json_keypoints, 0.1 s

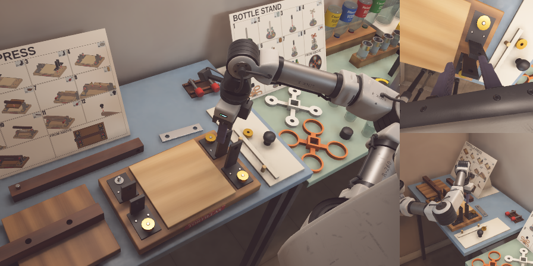R 631 -56 953, 0 0 -100, 58 -81 0, 42. Base. Camera 145 398 1666, 53 -41 -74, -50 -86 12
{"arm": {"points": [630.8, -56.8, 1072.8, 612.6, -31.1, 952.9, 648.5, -81.7, 952.6]}, "base": [0.0, 0.0, 0.000]}

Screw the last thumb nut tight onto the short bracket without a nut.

{"arm": {"points": [652.5, -115.3, 1070.7, 628.0, -97.0, 950.5, 678.1, -133.6, 950.8]}}
